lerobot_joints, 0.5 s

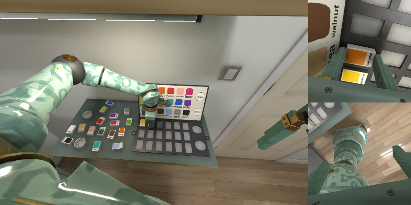R joints 107 50 -72 132 -111 131 -140, 294 -186 346, 0 0 -100, 0 -100 0, 110. L joints 88 38 -114 98 -120 75 153, 443 197 32, 0 0 -100, -94 -34 0, 47. Torso joints 429. Base. Head 24 46. Camera 112 33 567, 63 28 -72, 41 -91 0
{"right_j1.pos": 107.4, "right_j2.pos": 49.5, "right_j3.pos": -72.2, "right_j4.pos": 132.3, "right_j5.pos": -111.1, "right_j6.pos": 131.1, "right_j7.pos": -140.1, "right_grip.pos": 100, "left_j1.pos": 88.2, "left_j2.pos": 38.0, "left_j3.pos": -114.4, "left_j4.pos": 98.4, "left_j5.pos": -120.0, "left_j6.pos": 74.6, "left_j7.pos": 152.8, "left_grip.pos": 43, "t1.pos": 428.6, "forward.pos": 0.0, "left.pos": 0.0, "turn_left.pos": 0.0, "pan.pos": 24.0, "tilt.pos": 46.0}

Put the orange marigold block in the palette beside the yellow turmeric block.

{"right_j1.pos": 107.4, "right_j2.pos": 49.5, "right_j3.pos": -72.2, "right_j4.pos": 132.3, "right_j5.pos": -111.1, "right_j6.pos": 131.1, "right_j7.pos": -140.1, "right_grip.pos": 100, "left_j1.pos": 87.4, "left_j2.pos": 37.7, "left_j3.pos": -114.4, "left_j4.pos": 97.7, "left_j5.pos": -120.3, "left_j6.pos": 74.0, "left_j7.pos": 152.9, "left_grip.pos": 34, "t1.pos": 428.6, "forward.pos": 0.1, "left.pos": 0.1, "turn_left.pos": 0.0, "pan.pos": 23.9, "tilt.pos": 45.9}
